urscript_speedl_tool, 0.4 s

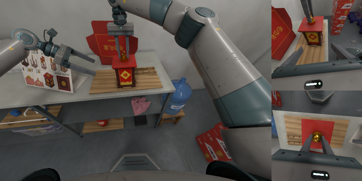R -75 276 544, 0 100 0, -100 0 -5, 40. L -254 307 465, 73 64 25, 33 0 -95, 128. Base. Camera 1350, 0 74 67, 100 0 0

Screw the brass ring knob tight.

speedl(in_tool([0.002, 0.000, 0.000, 0.00, 0.00, -0.01]), a=5) # right
rq_move(253) # right
speedl(in_tool([0.000, 0.000, 0.000, 0.00, 0.00, 0.00]), a=5) # left
rq_move(0) # left
set_base([0.000, 0.000, 0.000])
